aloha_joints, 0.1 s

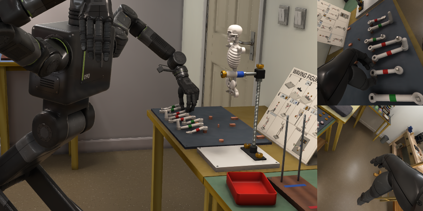R joints 157 67 -114 101 -102 115 -103, 405 -456 429, 0 0 -100, 50 -86 0, 96, tips 15 -12 123, 21 106 124, 4 106 125, -13 107 122, -28 104 102. L joints 65 117 -99 103 146 -37 -86, 227 551 34, -1 1 -100, -85 53 1, 26, tips 15 -27 124, 23 -67 125, 6 -67 125, -10 -40 66, -21 -39 60. Torso joints 225. Base. Camera 1025 -1500 617, -40 88 -25, 91 42 3
[1.142, 2.041, -1.722, 1.792, 2.543, -0.645, -1.497, 0.27, 0.015, -0.027, 0.124, 0.023, -0.067, 0.125, 0.006, -0.067, 0.125, -0.010, -0.040, 0.066, -0.021, -0.039, 0.060, 2.744, 1.166, -1.990, 1.758, -1.772, 2.013, -1.796, 1.00, 0.015, -0.012, 0.123, 0.021, 0.106, 0.124, 0.004, 0.106, 0.125, -0.013, 0.107, 0.122, -0.028, 0.104, 0.102, 0.225, 0.000, 0.000, 0.000]

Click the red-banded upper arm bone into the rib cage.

[1.154, 2.029, -1.750, 1.785, 2.550, -0.630, -1.515, 0.26, 0.015, -0.027, 0.124, 0.023, -0.067, 0.126, 0.006, -0.067, 0.125, -0.010, -0.041, 0.066, -0.021, -0.039, 0.060, 2.744, 1.166, -1.990, 1.758, -1.772, 2.013, -1.796, 1.00, 0.015, -0.012, 0.123, 0.021, 0.106, 0.124, 0.004, 0.106, 0.125, -0.013, 0.107, 0.122, -0.028, 0.104, 0.102, 0.225, 0.000, 0.000, 0.000]
